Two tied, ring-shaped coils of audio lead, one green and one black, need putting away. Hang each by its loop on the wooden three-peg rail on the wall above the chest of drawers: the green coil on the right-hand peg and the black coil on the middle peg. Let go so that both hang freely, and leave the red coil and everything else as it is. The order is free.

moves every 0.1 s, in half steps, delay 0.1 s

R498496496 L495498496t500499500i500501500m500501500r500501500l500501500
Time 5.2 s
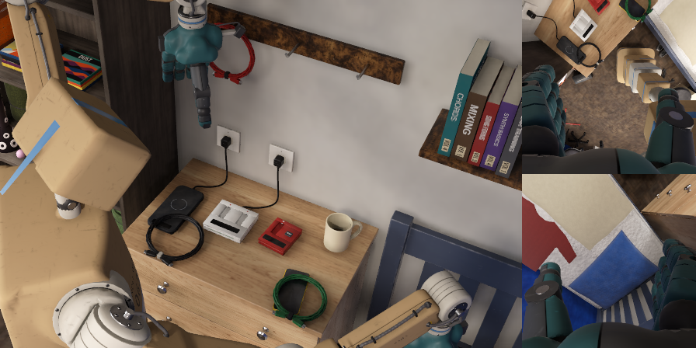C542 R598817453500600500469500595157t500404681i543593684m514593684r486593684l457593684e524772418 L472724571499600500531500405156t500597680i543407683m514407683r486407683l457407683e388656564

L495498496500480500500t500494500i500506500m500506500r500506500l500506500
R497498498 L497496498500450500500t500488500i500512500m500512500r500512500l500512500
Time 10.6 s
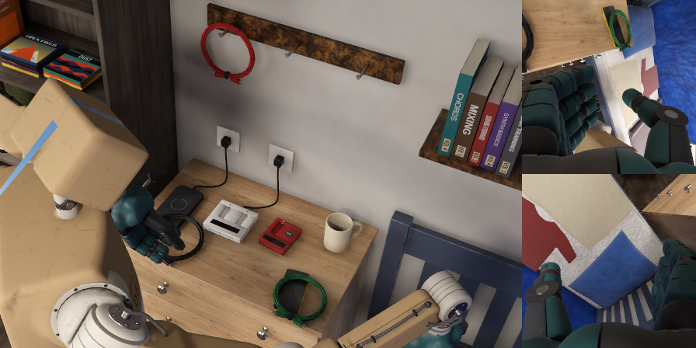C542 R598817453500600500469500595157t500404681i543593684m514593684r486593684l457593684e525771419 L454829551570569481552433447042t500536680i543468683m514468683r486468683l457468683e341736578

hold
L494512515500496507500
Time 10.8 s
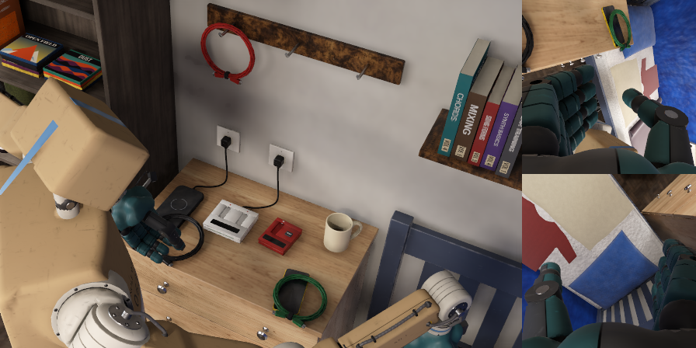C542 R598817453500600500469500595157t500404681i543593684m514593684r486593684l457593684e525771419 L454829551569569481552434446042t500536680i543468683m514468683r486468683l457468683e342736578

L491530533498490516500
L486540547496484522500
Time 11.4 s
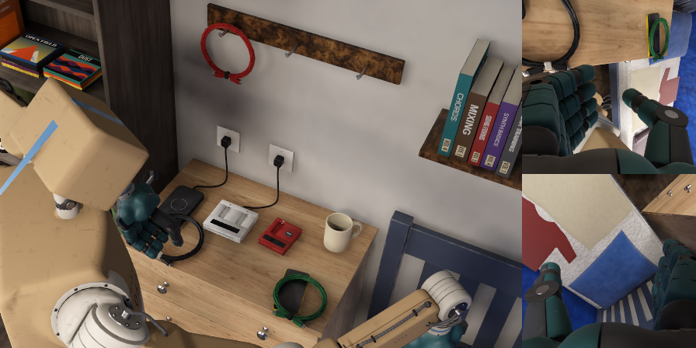C542 R598817453500600500469500595157t500404681i543593684m514593684r486593684l457593684e525771419 L448843568550586489577450461042t500536680i543468683m514468683r486468683l457468683e347740583

L472532563498480530500
L472528563499480529500
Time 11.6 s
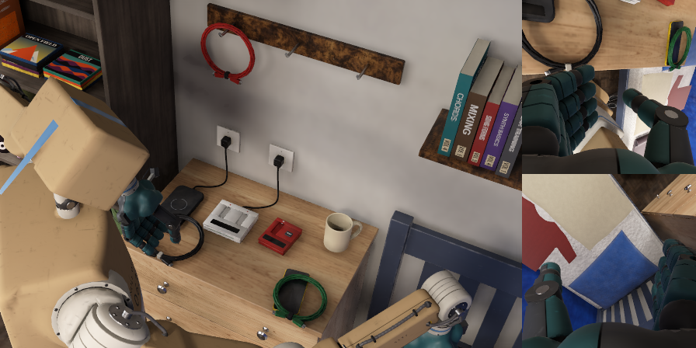C542 R598817453500600500469500595157t500404681i543593684m514593684r486593684l457593684e525771419 L445848575541591491585459468042t500536680i543468683m514468683r486468683l457468683e350741585

L469526564498480530500
L465520566498480530500
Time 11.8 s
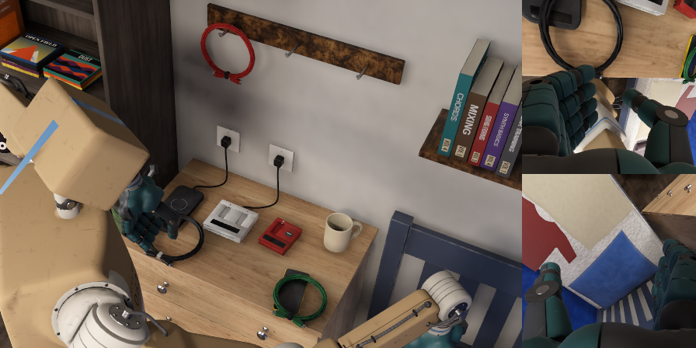C542 R598817453500600500469500595157t500404681i543593684m514593684r486593684l457593684e525771418 L442851582531595493592469475042t500536680i543468683m514468683r486468683l457468683e353742586

L463516565496478529500
L462512566496478529500
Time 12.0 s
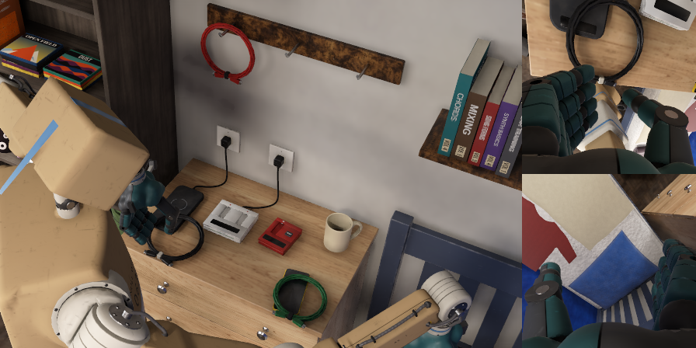C542 R598817453500600500469500595157t500404681i543593684m514593684r486593684l457593684e525771418 L438853590520598493596479484042t500536680i543468683m514468683r486468683l457468683e355743588

L462508564497480528500
L465502552498484523500
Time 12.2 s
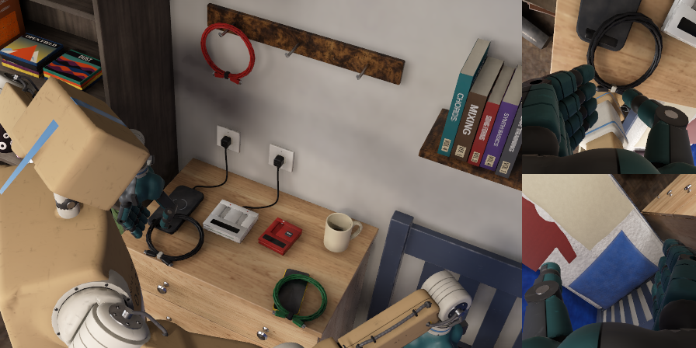C542 R598817453500600500469500595157t500404681i543593684m514593684r486593684l457593684e525771418 L433855597510599492599489491042t500536680i543468683m514468683r486468683l457468683e358745590

L473500535498488516500
L486498517501494508500
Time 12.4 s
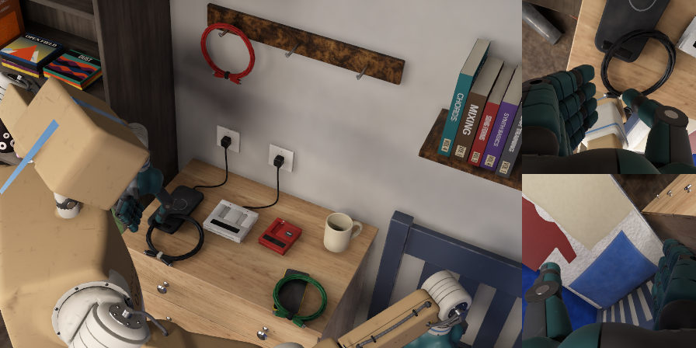C542 R598817453500600500469500595157t500404681i543593684m514593684r486593684l457593684e525771418 L430855602504600491600495496042t500536680i543468683m514468683r486468683l457468683e359745590

hold
hold
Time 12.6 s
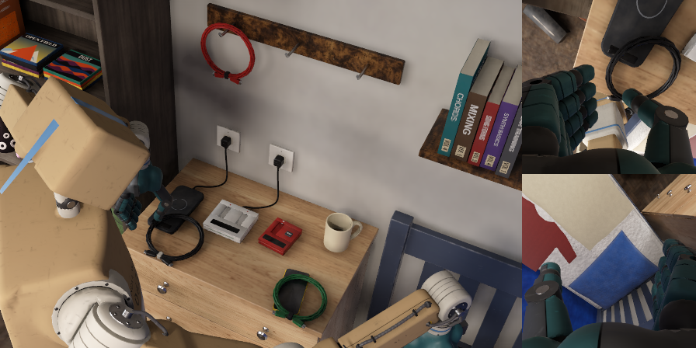C542 R598817453500600500469500595157t500404681i543593684m514593684r486593684l457593684e525771418 L430855602503600492600497497042t500536680i543468683m514468683r486468683l457468683e359746590

L500496497500500500500
L498496499
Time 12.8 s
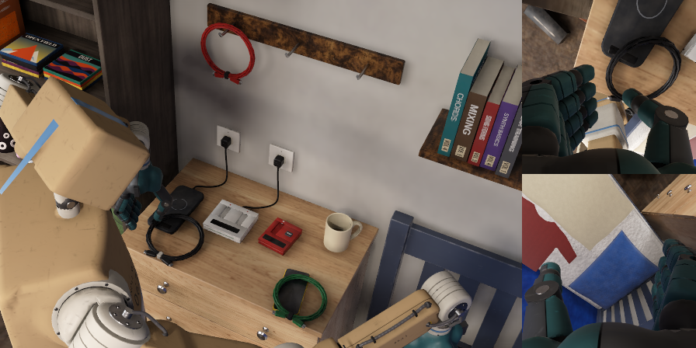C542 R598817453500600500469500595157t500404681i543593684m514593684r486593684l457593684e525771418 L430855602503600492600497497042t500536680i543468683m514468683r486468683l457468683e359746590

hold
L498498496503500500500t500497500i500502500m500502500r500502500l500502500
